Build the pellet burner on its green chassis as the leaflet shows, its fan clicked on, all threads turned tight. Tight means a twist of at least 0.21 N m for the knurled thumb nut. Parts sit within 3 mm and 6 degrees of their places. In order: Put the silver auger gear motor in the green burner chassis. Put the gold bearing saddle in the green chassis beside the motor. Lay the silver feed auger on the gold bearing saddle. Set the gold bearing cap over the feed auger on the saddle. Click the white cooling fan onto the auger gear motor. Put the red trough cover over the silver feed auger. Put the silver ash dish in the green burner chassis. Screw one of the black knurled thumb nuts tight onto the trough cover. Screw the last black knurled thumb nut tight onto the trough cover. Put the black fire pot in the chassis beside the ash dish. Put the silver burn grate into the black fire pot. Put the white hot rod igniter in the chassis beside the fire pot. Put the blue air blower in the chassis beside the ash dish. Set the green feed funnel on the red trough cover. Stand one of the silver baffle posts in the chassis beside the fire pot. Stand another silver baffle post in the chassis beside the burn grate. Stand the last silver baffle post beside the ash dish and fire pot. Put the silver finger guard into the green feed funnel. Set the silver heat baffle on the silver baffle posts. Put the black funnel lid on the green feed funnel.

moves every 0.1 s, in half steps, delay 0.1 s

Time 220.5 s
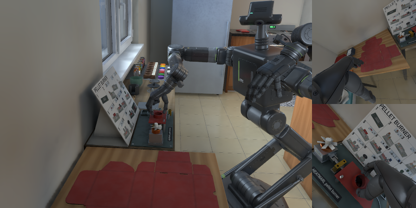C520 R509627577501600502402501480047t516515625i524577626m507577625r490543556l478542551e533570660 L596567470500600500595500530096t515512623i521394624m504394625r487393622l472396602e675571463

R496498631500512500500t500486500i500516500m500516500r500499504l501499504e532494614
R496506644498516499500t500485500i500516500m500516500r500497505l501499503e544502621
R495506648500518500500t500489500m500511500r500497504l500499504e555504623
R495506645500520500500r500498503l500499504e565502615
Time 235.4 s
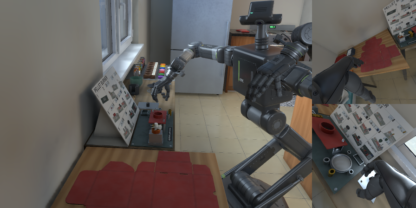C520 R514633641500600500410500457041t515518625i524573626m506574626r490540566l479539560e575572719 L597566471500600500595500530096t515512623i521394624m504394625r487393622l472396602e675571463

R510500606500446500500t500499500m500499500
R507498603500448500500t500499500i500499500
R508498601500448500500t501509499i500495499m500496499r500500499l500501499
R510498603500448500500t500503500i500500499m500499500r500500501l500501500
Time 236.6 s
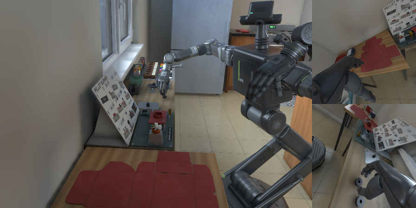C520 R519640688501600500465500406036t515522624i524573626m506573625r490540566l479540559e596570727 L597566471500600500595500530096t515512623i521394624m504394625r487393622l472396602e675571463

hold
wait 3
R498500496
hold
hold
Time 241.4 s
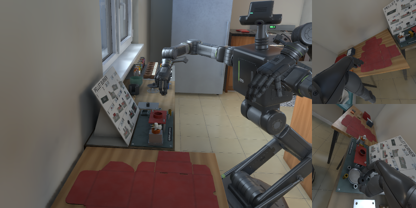C520 R517616616500600500463500407018t514529624i524563626m506562625r490543556l478542551e560568709 L597567471500600500595500530096t515512623i521394624m504394625r487393622l472396602e675571463

R499498381
R498498382e428490412
R498498385e434488407
R499498384
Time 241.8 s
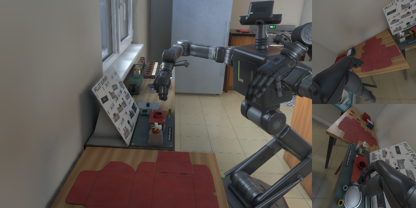C520 R517616593501600500462500407018t514529624i524563626m506562625r490543556l478542551e545566691 L596567471500600500595500530096t515512623i521394624m504394625r487393622l472396602e675571463

R501500385499502502500
R499502387
R499514394e463504398
R498530407e473510409
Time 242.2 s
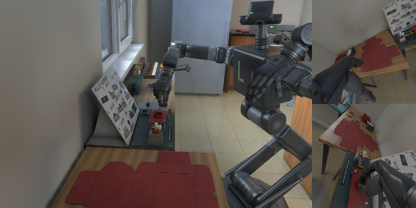C520 R517617572500600500462500408018t514529624i524563626m506562625r490543556l478542551e537566676 L596567471500600500595500530096t515512623i521394624m504394625r487393622l472396602e675571463

R499542439e485518437
R501542472e493522468
R502530494t504522492i497486495
hold
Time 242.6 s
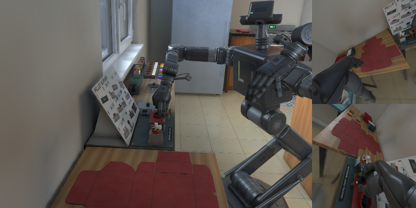C520 R517625561500600500462500408018t514529624i524563626m506562625r490543556l478542551e534569662 L596567470500600500595500530096t515512623i521394624m504394625r487393622l472396602e675571463

hold
hold
hold
hold
R502498504
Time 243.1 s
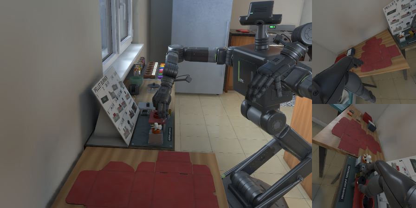C520 R517626561500600500462500408018t515529624i523563626m506562625r490543556l478542551e533570662 L596567471500600500595500530096t515512623i521394624m504394625r487393622l472396602e675571463

R502496507
hold
hold
hold
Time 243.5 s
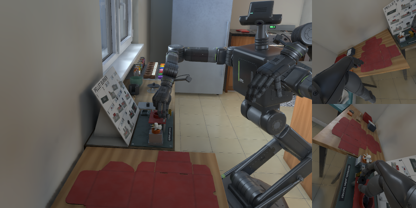C520 R517626562500600500462500408018t515529624i523563626m506562625r490543556l478542551e534570663 L596567471500600500595500530096t515512623i521394624m504394625r487393622l472396602e675571463

hold
R498500499
R497504497499502502500
R496508499
R499508502
R500508503
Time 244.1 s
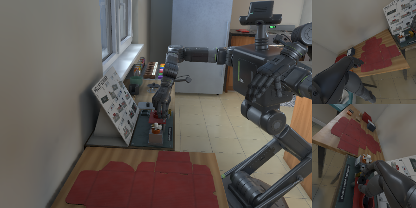C520 R516627561499600499461499408018t515529624i523563626m506562625r490543556l478542551e533571662 L596567471500600500595500530096t515512623i521394624m504394625r487393622l472396602e675571463

R502508501
R502508501
R500510503
R500512503
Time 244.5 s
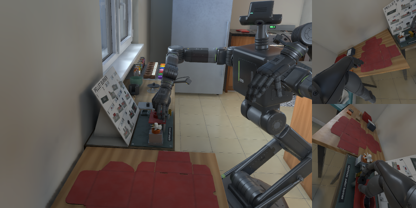C520 R516629561499600499461499408018t515529624i523563626m506562625r490543556l478542551e533572662 L597567471500600500595500530096t515512623i521394624m504394625r487393622l472396602e675571463

R499508502
hold
R500506503
hold
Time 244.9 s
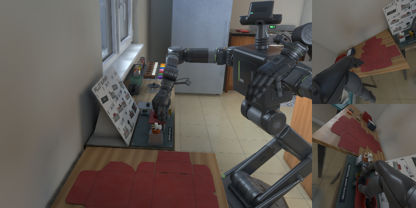C520 R516630561499600499461499408018t515528624i523563626m506561625r490543556l478542551e534573662 L597567471500600500595500530096t515512623i521394624m504394625r487393622l472396602e675571463

hold
R500506503500514500500
R500506503500530500500t503522493
R500506503501540498500
R500506503501542498500
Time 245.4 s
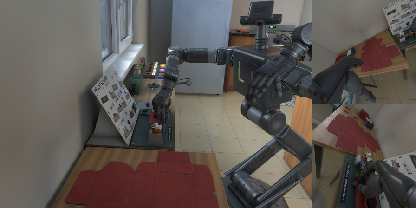C520 R516630561499600499453498412018t515528624i523562626m506561625r490543556l478542551e533573662 L597567471500600500595500530096t515512623i521394624m504394625r487393622l472396602e675571463

R500506503500542500500e498500480
R502506501500542500500
R500506503500542500500
R502506501500540500500
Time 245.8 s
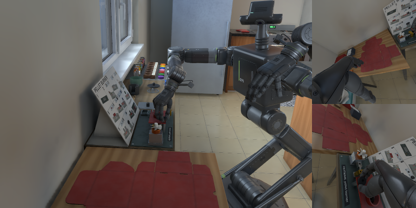C520 R516630561499600499428498431018t514528624i523562625m506561625r490543556l478542551e533573658 L597567471500600500595500530096t515512623i521394624m504394625r487393622l472396602e675571463

R502506501500526500500
hold
hold
R500506503501502498500
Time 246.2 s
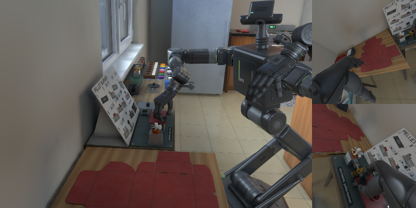C520 R516630561499600498419498442018t514528624i523562625m506561625r490543556l478542551e533574656 L597567471500600500595500530096t515512623i521394624m504394625r487393622l472396602e675571463

hold
hold
R502502494501500498500t502512497i499493498m500496498
R500500484503498497500t500501500i500500501m500499500
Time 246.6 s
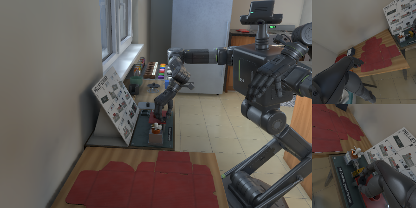C520 R516630561499600499418499443018t514528624i523562625m506561625r490543556l478542551e533574656 L597567471500600500595500530096t515512623i521394624m504394625r487393622l472396602e675571463

R493500468t500499500i500501500m500501500
R484500455t501500500i500503500m500502500
R471500454t503503499i500504500m500503500
R459500471t502507499i500504500m500504500e499496470
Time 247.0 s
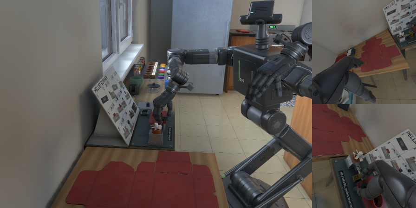C520 R515630555501600500419501442031t514517625i523564626m506562625r490543556l478542551e532574650 L597567471500600500595500530096t515512623i521394624m504394625r487393622l472396602e675571463

R453500500t499503499i500509500m500510501r500498503l501498502
R458498525t498498499i500509500m500510501r501497504l500499502
R479498540r500499506l501498505
R502500547t496493500m500503500r500500504
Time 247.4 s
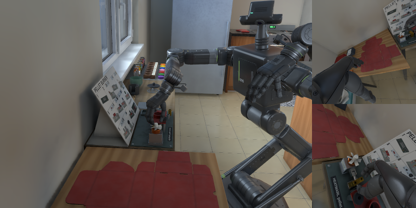C520 R507630554501600500419500442034t518524624i523573626m506573626r490540559l478541553e532573648 L596567470500600500595500530096t515512623i521394624m504394625r487393622l472396602e675571463

R526500538t496491501r500500502
R542502522t498487502r500500502l500500502
R544502498t501487502r500500502
R538500480t504490501r500500502l500500502
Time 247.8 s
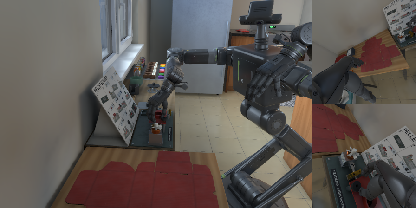C520 R511630561500600500419500442041t510519624i523575626m506574626r490541563l479539557e533574654 L596567471500600500595500530096t515512623i521394624m504394625r487393622l472396602e675571463

R520498467t506495501r500500502e497496466
R503498463t506500500l500500502e498494459
R481498470t503503500
R467498483t502505500
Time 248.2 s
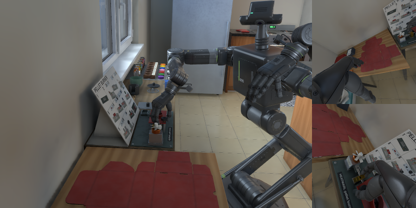C520 R514630554500600500419501442049t516511625i523575626m506574626r490541566l478539559e532573649 L597567470500600500595500530096t515512623i521394624m504394625r487393622l472396602e675571463

R459498505t500506500
R464498527t498507500
R481498544t494507499
R504500551t490502499
